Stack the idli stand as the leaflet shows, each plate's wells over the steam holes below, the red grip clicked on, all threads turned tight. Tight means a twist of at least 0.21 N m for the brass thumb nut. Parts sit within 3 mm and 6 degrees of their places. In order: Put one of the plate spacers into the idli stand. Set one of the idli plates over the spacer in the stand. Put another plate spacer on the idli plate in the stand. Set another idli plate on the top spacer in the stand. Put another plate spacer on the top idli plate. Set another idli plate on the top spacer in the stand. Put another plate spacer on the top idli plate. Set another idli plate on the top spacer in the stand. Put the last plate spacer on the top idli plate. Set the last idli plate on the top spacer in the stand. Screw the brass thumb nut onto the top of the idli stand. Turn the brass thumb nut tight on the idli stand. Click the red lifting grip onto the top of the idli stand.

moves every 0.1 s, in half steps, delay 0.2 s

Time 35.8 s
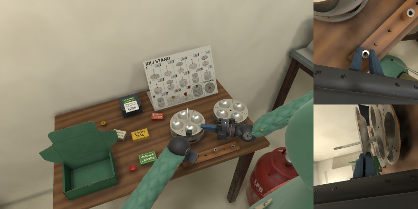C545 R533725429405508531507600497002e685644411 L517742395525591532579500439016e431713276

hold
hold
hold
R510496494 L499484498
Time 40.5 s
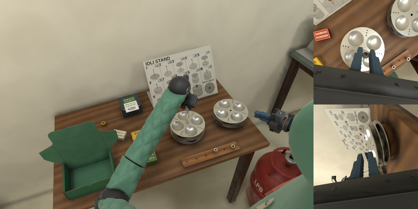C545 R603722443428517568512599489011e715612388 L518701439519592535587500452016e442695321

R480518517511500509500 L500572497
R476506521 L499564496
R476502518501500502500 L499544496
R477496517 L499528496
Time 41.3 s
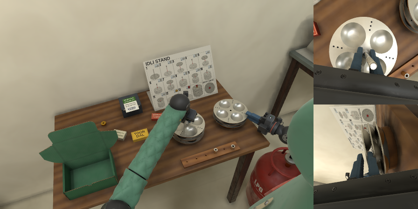C545 R595730451427500568500600500011e706627396 L518724439519592535587500452016e444703313

R499496498500500500488 L500498497502500499514
hold
hold
hold
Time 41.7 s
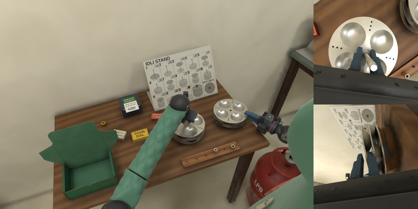C545 R594730452427500569500600500004e706627396 L518724439520591536588500452029e444703313

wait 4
L499496498
hold
hold
hold
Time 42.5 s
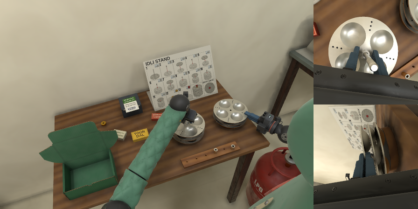C545 R594730452427500569501600500002e706627396 L518724439520591536588500452030e444703313

L495492488498500501500
L489488475
L478482458e486506480
L472478448
L476480453
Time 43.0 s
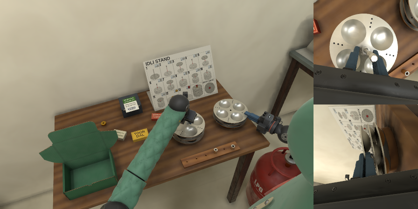C545 R594730452427500569500600500002e706627396 L516723436519592535588500452030e443703312

L483482467
L496476483500502500500
R500494497 L504466486498506501500
R500480497 L524462464497514503500
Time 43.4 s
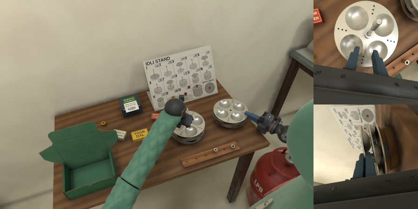C545 R594730451427500569501600500002e706627396 L512719428519592535587500452030e438704305

R499462496501500502500 L542468435497520503500
R489442493501494502500 L554492415498520501500e504514483
R473424489501486502500 L559518408497518500500e512526471
R448414489501478502500 L561538409497516500500e516530466
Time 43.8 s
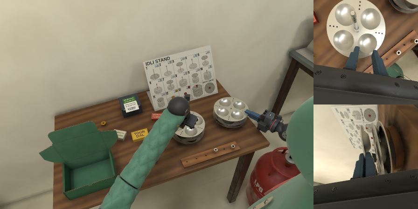C545 R594725451427500568500600500002e708625395 L518713419521592532582501443030e436702305

R426414487501472502500 L558544414498516501500e514526467
R413418487501470502500 L555548417497514503500e514526467
R406420488501470502500 L552544422496514501500e514524470
R403428485501470502500 L539530441497510500500
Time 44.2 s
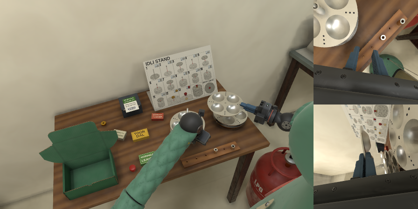C545 R582708449417500555500600500002e711617393 L531721401524593528575501433030e437708297

R398436484501468502500 L526518460500508500500
R391450483500468500500 L512508480500504500500
R385466482500468500500 L504502492
R385484482501470502500e435546560
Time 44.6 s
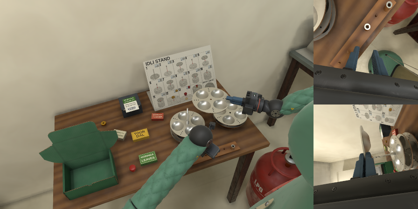C545 R562695446406500535500600500002e709617395 L538728390525593525570501428030e439712291

R391498483501472502500e428546564
R420510486500480500500
R453516488498488501500
R481508493
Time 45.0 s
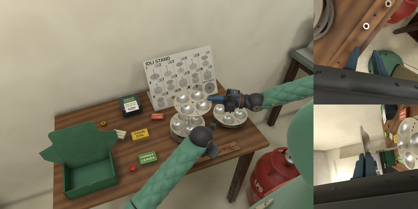C545 R539693444401500515500600501002e698625406 L538728390525594525570500428030e439712291

R495500494501498502500
hold
R499496496500500500500
hold
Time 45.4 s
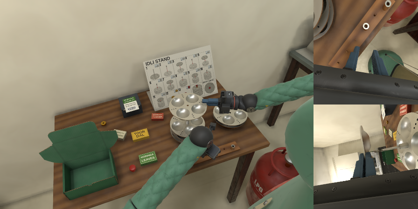C545 R535695443401499511499600501002e693628409 L539728390525594525570500428030e439712291

hold
hold
R500498497
R499502498
R499506498
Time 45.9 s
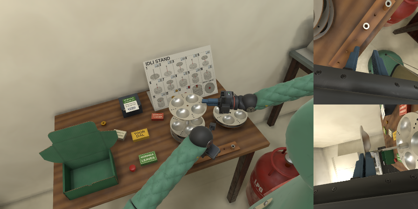C545 R535695443401500511500600500002e693628409 L538728390525594525570500428030e439712291

R499508498
R499510498
R499508498
R499508498
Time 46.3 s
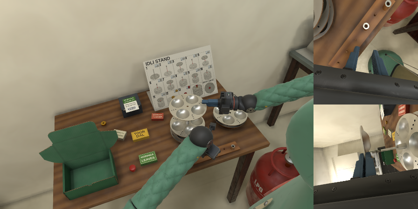C545 R535697443401500511500600500002e692629410 L538728390525594525570500428030e439712291

R500508497
R500508497
R499506496
R499502496
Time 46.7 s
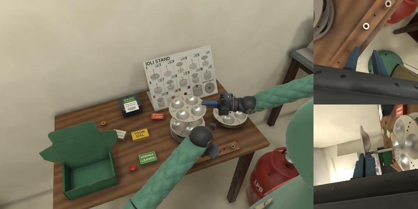C545 R535700443401500511500600500002e692630410 L538728390525594525570500428030e439712291

hold
hold
R500508497500500497500
R499522498498500491500
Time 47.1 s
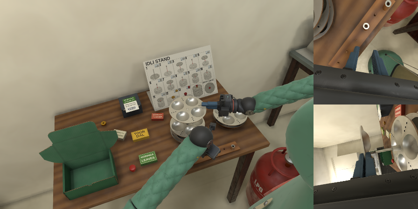C545 R535701443401500511500600500002e691631410 L538728390525594525570500428030e439712291

R497544497497500484500
R497558497498500479500 L500498500
R497554497498500479500 L509502511
R497540497497500484500 L522508526
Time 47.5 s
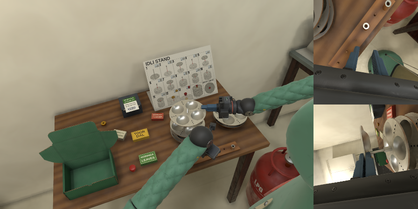C545 R535708443401509511509600499002e690632411 L538728390525594525570500428030e439712291

R500526497 L539522549
R500518497500500497540 L550534562
R500506497502500499540 L544544552
R499498496500500500540 L530548532502500499500
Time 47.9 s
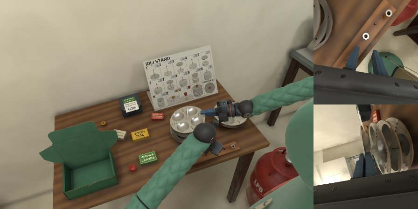C545 R535717443402518511518598498002e688633412 L544732398525594525570500428030e444713296

R498496494500500500524 L512540511e524510501
L504526499
L500512497
hold
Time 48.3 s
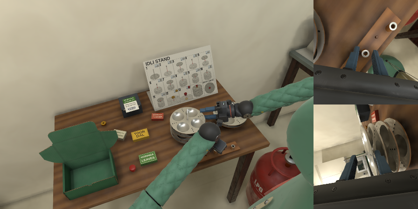C545 R535718443402519510519598498043e688634412 L550741404526593525570500428030e451714300

hold
L499496498500500500470
hold
hold
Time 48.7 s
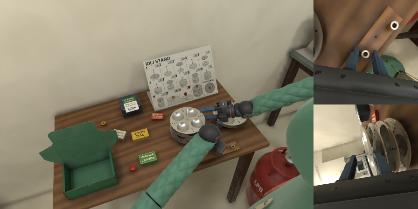C545 R535718443402519510519598498043e688634412 L550742404526593525570500428030e451715299

L500498497
hold
hold
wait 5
R509496495 L502484499
